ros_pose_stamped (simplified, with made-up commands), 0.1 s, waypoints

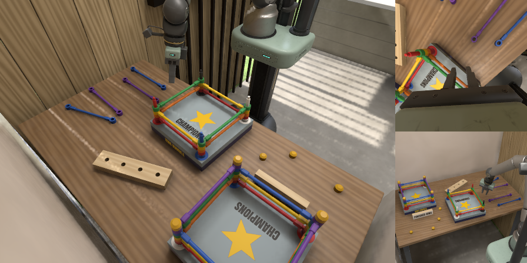R 567 -27 146, 20 -1 -98, -73 -67 -14, 24. Base. Camera 1035 531 654, -49 -46 -74, -67 74 -2
pose: {position: {x: 0.5675, y: -0.0269, z: 0.1460}, orientation: {x: -0.909, y: 0.404, z: -0.093, w: 0.038}}
gripper: {position: 0.0237}
base: {forward: 0.0000, left: 0.0000, turn_left: 0.000}

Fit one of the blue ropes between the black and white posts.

pose: {position: {x: 0.5609, y: -0.0623, z: 0.1406}, orientation: {x: -0.890, y: 0.447, z: -0.088, w: 0.024}}
base: {forward: 0.0000, left: 0.0006, turn_left: 0.000}
